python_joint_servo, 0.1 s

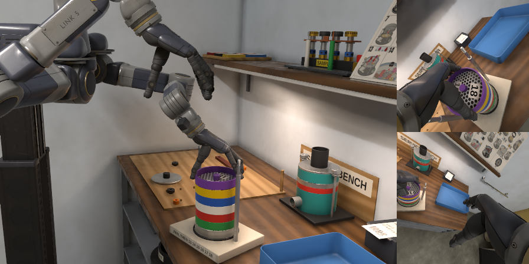R joints 103 97 -45 102 104 -94 7, 340 -431 474, 0 0 -100, 100 0 0, 96, tips 15 -12 123, 21 106 124, 4 106 125, -13 107 122, -28 104 102. L joints -13 79 -90 79 39 -84 90, 463 -174 199, 4 -4 -100, -99 11 -4, 96, tips 15 21 119, 21 -114 120, 4 -112 123, -13 -108 121, -28 -101 104. Torso joints 668. Base. Camera 307 -1238 589, 9 97 -24, 100 -9 2
right.servo_j([1.795, 1.692, -0.793, 1.774, 1.823, -1.648, 0.123])
right.gripper.move(0.096)
right.move_thumb(0.015, -0.012, 0.123)
right.move_index(0.021, 0.106, 0.124)
right.move_middle(0.004, 0.106, 0.125)
right.move_ring(-0.013, 0.107, 0.122)
right.move_little(-0.028, 0.104, 0.102)
left.servo_j([-0.224, 1.371, -1.571, 1.375, 0.685, -1.460, 1.563])
left.gripper.move(0.096)
left.move_thumb(0.015, 0.021, 0.119)
left.move_index(0.021, -0.114, 0.120)
left.move_middle(0.004, -0.112, 0.123)
left.move_ring(-0.013, -0.108, 0.121)
left.move_little(-0.028, -0.101, 0.104)
torso.move(0.668)
base.move(0.000, 0.000, 0.000)

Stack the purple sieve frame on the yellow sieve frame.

right.servo_j([1.796, 1.691, -0.794, 1.774, 1.823, -1.648, 0.122])
left.servo_j([-0.198, 1.357, -1.566, 1.395, 0.671, -1.433, 1.579])
left.move_thumb(0.012, -0.003, 0.124)
left.move_index(0.019, -0.095, 0.127)
left.move_middle(0.005, -0.104, 0.125)
left.move_ring(-0.012, -0.101, 0.123)
left.move_little(-0.028, -0.100, 0.104)
